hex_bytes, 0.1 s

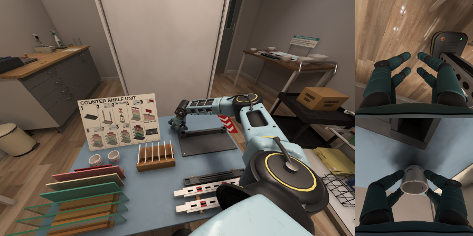R -8 569 601, -20 91 36, -87 0 -49, 35, tips 19 -25 131, 19 26 131, -19 25 130, -19 -24 130. L -481 402 -289, 0 100 0, 76 0 65, 12, tips 19 15 131, 19 -14 131, -19 -14 131, -19 14 131. Base. Head -40 40. Camera 1350, 0 64 77, 100 0 0

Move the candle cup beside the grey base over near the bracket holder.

7D68067AC800800800D03800800800800800800800800800800800800800800800800800800E30800800800800800800800800800800800800800800800800800
